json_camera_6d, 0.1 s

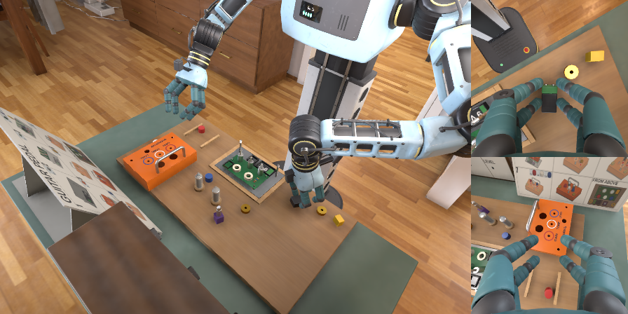R -156 -126 838, -37 92 14, -86 -39 33, 31, tips 19 -24 131, 19 24 131, -19 24 131, -19 -24 131. L 181 100 774, 18 64 74, 30 69 -66, 18, tips 19 17 131, 19 -17 131, -19 -20 132, -19 19 132. Base. Camera 665, 5 -71 -71
{"right": {"position": [-0.156, -0.126, 0.838], "rotation": [-0.358, -0.004, -0.934, -0.857, -0.394, 0.330], "gripper": 0.031, "thumb": [0.019, -0.024, 0.131], "index": [0.019, 0.024, 0.131], "middle": [-0.019, 0.024, 0.131], "ring": [-0.019, -0.024, 0.131]}, "left": {"position": [0.181, 0.100, 0.774], "rotation": [0.937, -0.341, 0.072, 0.300, 0.685, -0.664], "gripper": 0.018, "thumb": [0.019, 0.017, 0.131], "index": [0.019, -0.017, 0.131], "middle": [-0.019, -0.020, 0.132], "ring": [-0.019, 0.019, 0.132]}, "base": [0.000, 0.000, 0.000]}

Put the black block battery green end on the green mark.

{"right": {"position": [-0.155, -0.127, 0.838], "rotation": [-0.358, -0.005, -0.934, -0.857, -0.394, 0.331], "gripper": 0.032, "thumb": [0.019, -0.024, 0.130], "index": [0.019, 0.024, 0.131], "middle": [-0.019, 0.024, 0.131], "ring": [-0.019, -0.024, 0.131]}, "left": {"position": [0.178, 0.059, 0.744], "rotation": [0.955, -0.294, 0.026, 0.233, 0.696, -0.679], "gripper": 0.018, "thumb": [0.019, 0.017, 0.131], "index": [0.019, -0.017, 0.131], "middle": [-0.019, -0.014, 0.130], "ring": [-0.019, 0.012, 0.130]}, "base": [0.000, 0.000, 0.000]}
